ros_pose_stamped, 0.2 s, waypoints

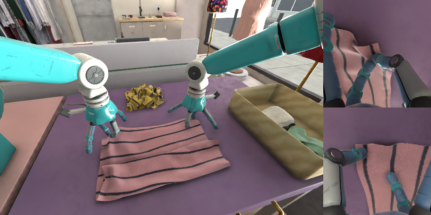R 521 -240 812, -1 0 -100, -71 70 1, 45, tips 0 -28 123, 96 0 108, 0 30 123, -96 0 109. L 498 63 853, 1 0 -100, 70 71 1, 0, tips 0 0 122, 75 0 122, 0 -12 121, -75 0 122. Base. Head -15 38. Camera 159 -22 1197, 76 -20 -61, -26 -97 0
right_pose: {position: {x: 0.5212, y: -0.2399, z: 0.8124}, orientation: {x: 0.385, y: -0.923, z: -0.003, w: 0.002}}
right_gripper: {position: 0.0445}
right_thumb: {thumb_x: 0.0000, thumb_y: -0.0284, thumb_z: 0.1227}
right_index: {index_x: 0.0964, index_y: 0.0000, index_z: 0.1083}
right_middle: {middle_x: 0.0000, middle_y: 0.0295, middle_z: 0.1230}
right_ring: {ring_x: -0.0960, ring_y: 0.0000, ring_z: 0.1087}
left_pose: {position: {x: 0.4981, y: 0.0628, z: 0.8529}, orientation: {x: 0.380, y: 0.925, z: 0.003, w: 0.003}}
left_gripper: {position: 0.0000}
left_thumb: {thumb_x: 0.0000, thumb_y: 0.0000, thumb_z: 0.1216}
left_index: {index_x: 0.0751, index_y: 0.0000, index_z: 0.1218}
left_middle: {middle_x: 0.0000, middle_y: -0.0121, middle_z: 0.1212}
left_ring: {ring_x: -0.0752, ring_y: 0.0000, ring_z: 0.1216}
base: {forward: 0.0000, left: 0.0000, turn_left: 0.000}
head: {pan: -0.262, tilt: 0.662}

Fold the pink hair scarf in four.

right_pose: {position: {x: 0.5202, y: -0.2399, z: 0.8086}, orientation: {x: 0.386, y: -0.922, z: -0.004, w: 0.005}}
right_gripper: {position: 0.0161}
right_thumb: {thumb_x: 0.0000, thumb_y: -0.0139, thumb_z: 0.1228}
right_index: {index_x: 0.0953, index_y: 0.0000, index_z: 0.1086}
right_middle: {middle_x: 0.0000, middle_y: 0.0139, middle_z: 0.1232}
right_ring: {ring_x: -0.0966, ring_y: 0.0000, ring_z: 0.1088}
left_pose: {position: {x: 0.4991, y: 0.0626, z: 0.8520}, orientation: {x: 0.380, y: 0.925, z: 0.003, w: 0.003}}
left_thumb: {thumb_x: 0.0000, thumb_y: -0.0204, thumb_z: 0.1046}
left_index: {index_x: 0.0750, index_y: 0.0000, index_z: 0.1218}
left_middle: {middle_x: 0.0000, middle_y: 0.0181, middle_z: 0.0984}
left_ring: {ring_x: -0.0749, ring_y: 0.0000, ring_z: 0.1217}
base: {forward: 0.0000, left: 0.0000, turn_left: -0.001}
